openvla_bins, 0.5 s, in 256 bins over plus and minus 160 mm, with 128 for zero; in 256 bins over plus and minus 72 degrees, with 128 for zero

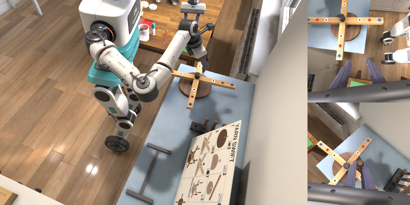R 249 -183 1062, 44 43 79, 24 79 -56, 13. L 206 -392 1263, -4 83 55, -99 -9 6, 48. Base. Camera 1810, 1 -58 -81

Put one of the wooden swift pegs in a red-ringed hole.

143 55 184 129 120 116 1 128 128 128 128 128 128 95 128 128 128
